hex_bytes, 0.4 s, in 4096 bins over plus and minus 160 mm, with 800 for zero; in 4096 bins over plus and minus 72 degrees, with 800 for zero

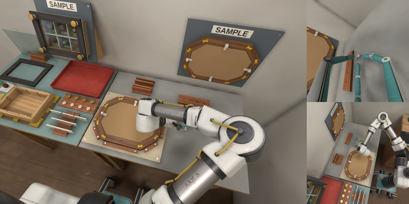R 215 698 374, 84 42 34, -39 91 -16, 27, tips 0 -19 199, 17 10 199, -17 10 200. Base. Camera 1583, 1 84 55, 100 -1 0

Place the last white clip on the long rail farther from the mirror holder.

8048059747FF7FB7FAD8E800800800800800800800800800800800800
